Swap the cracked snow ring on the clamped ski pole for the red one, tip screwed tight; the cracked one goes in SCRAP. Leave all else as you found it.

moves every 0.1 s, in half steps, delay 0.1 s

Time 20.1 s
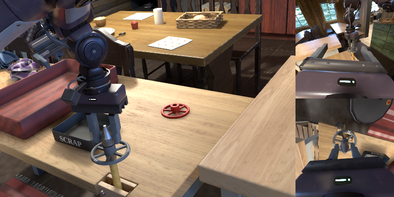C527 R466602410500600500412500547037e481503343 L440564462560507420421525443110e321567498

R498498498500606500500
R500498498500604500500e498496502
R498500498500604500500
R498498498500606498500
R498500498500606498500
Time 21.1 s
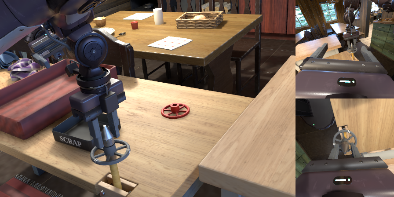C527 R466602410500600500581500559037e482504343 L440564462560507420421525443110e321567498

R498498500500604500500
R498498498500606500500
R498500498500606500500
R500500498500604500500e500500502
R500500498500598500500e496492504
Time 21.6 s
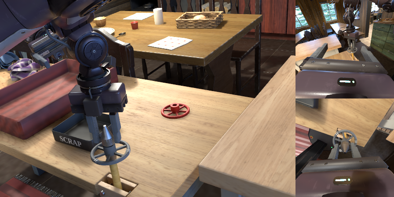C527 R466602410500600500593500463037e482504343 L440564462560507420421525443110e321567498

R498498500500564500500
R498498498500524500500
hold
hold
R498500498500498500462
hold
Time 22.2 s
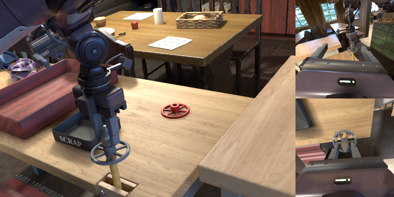C527 R466602410500600500579500438037e481503343 L440564462560507420421525443110e321567498

hold
hold
hold
hold
R498498498500496500500
R498498498500460500500
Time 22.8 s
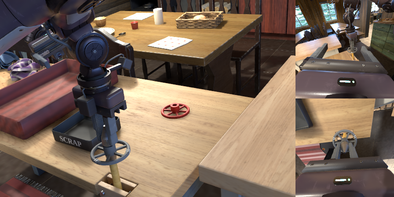C527 R466602410500600500579500439025e481503343 L440564462560507420421525443110e321567499

R498496498502418500500
R498496498502400500500
R498494498500396500500e495486507
R498494498500394500500
R498494498500394500500
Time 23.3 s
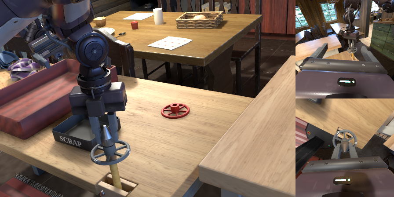C527 R466602410500600500599500516025e480499344 L440564462560507420421525443110e321567498

R498492498500396500500
R498492498500396500500e492488503
R498492498500396500500e494490503
R498492498500396500500e502502500
R498492498500396500500e504504500
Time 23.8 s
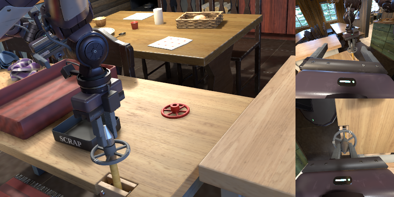C527 R466602410500600500539500592025e478497345 L440564462560507420421525443110e321567498

R498492498500394500500e498494504
R498492498500394500500e498496502
R498492498500396500500e502504498
R498492498500396500500e500498500
R498492498500394500500e493488505
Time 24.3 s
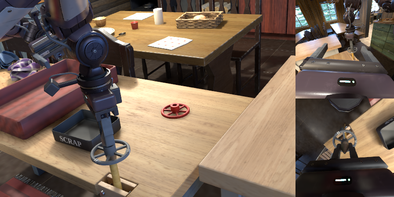C527 R466602410500600500443500582025e478497344 L440564462560507420421525443110e321567498

R498492498500394500500e500498502
R498492498500396500500e504506498
R498492498500396500500e498496502
R498492498500396500500e498496502
R498492498500396500500e504504498
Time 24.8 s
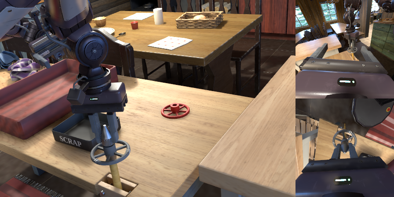C527 R466602410500600500400500495025e478497345 L440564462560507420421525443110e321567498

R498492498500396500500
R498492498500394500500e493488505
R498492498500394500500e502504500
R498492498500394500500e504508500
R498492498500396500500e496494504
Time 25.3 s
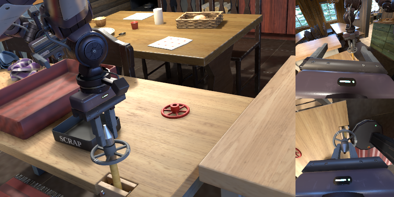C527 R466601410500600500451500413025e478497344 L440564462560507420421525443110e321567498

R498492498500396500500e491486507
R498492498500400500500e489484507
R498492498500434500500e491488507
Re497496506
hold
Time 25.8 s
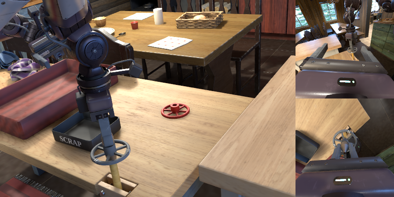C527 R466601410500600500528500404025e477495345 L440564462560507420421525443110e321567498

R498492498500500500500
hold
R498492498500500500513
hold
hold
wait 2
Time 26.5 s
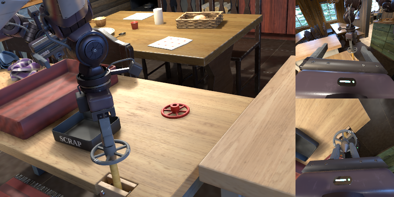C527 R466600410500600500528500404038e476494345 L440564462560507420421525443110e321567498

hold
R500500498498506500500
R500500498500540500500
R498502498500580500500
R496502498500600500500e512520499
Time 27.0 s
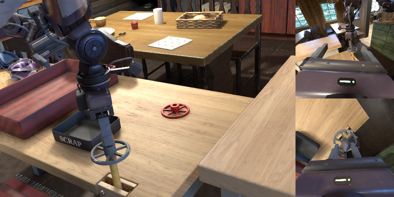C527 R466601410500600500506500400038e477495345 L440564462560507420421525443110e321567498

R498500498500606500500
R500500498500606500500
R500500498500604500500e510516499
R498502498500604500500
R498502498500606500500
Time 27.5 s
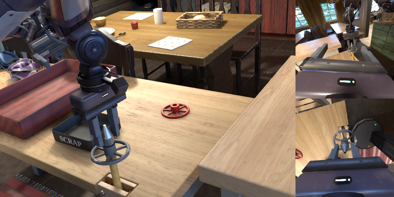C527 R466601410500600500419500441038e480500344 L440564462560507420421525443110e321567498

R498500498500604500500e508516499
R498498498500604498500
R498498498500604498500
R500498500500606500500e508516501
R500498500500606500500
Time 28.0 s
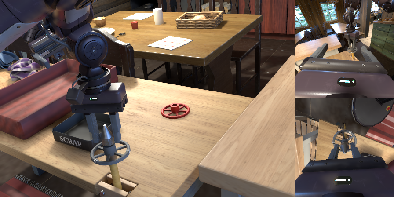C527 R465601410500600500407500537038e482504343 L440564462560507420421525443110e321567498

R498500498500604500500e500496504
R498498498500604500500
R498498498500604500500
R498500498500606500500
R500500498500606500500e497494506
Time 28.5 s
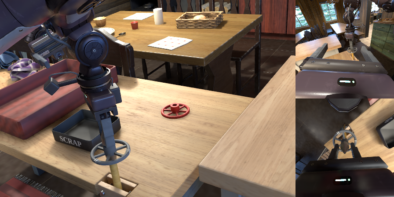C527 R465601410500600500483500598038e482504343 L440564462560507420421525443110e321567498

R500498498500604500500
R498498498500604498500
R498500498500604500500
R498500498500604500500e497496506
R498498498500604500500
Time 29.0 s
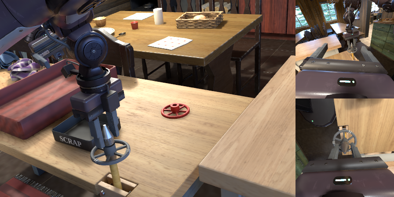C527 R466602410500600500574500567038e481503343 L440564462560507420421525443110e321567498

R498498498500604500500
R498498500500606500500
R500498498500606500500e499498508
R500500498500604500500
R498500498500600500500
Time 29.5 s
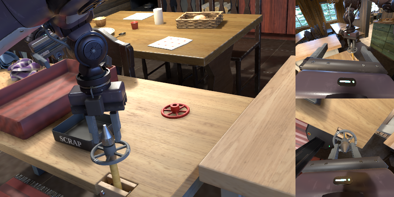C527 R466601410500600500596500473038e481503343 L440564462560507420421525443110e321567498

R498498498500564500500
R498498500500522500500
hold
hold
R500498498502500500462
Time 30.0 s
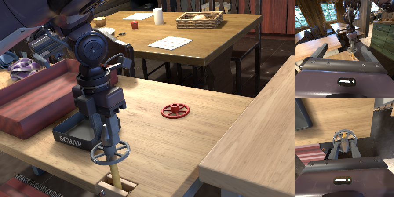C527 R465601410500600499579499438038e482504343 L440564462560507420421525443110e321567498

hold
hold
hold
hold
hold
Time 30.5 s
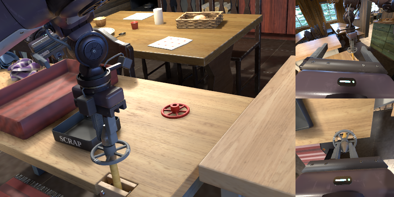C527 R466601410500600500579500438025e482504343 L440564462560507420421525443110e321567498

R498498498500494500500
R498498498500458500500
R498498498500418500500
R498496498500400500500
R498496498500396500500e495490506
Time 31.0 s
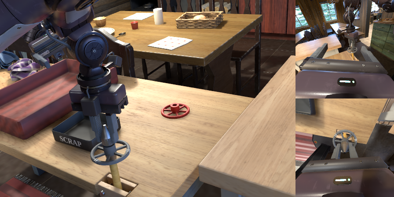C527 R466601410500600500599500486025e481501343 L440564462560507420421525443110e321567498

R498494498500396500500
R498494498500396500500
R498494498500394500500
R498492498500394500500e493486507
R498492498500396500500e493488505
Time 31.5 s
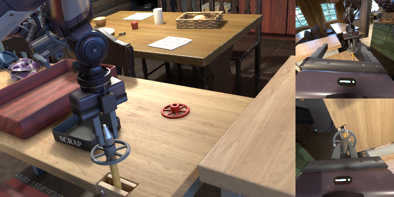C527 R466601410500600500565500576025e479498344 L440564462560507420421525443110e321567498

R498492498500396500500e491486505
R498492498500394500500e500500502
R498492498500396500500e504504500
R498492498500396500500e498494502
R498492498500394500500e498496502
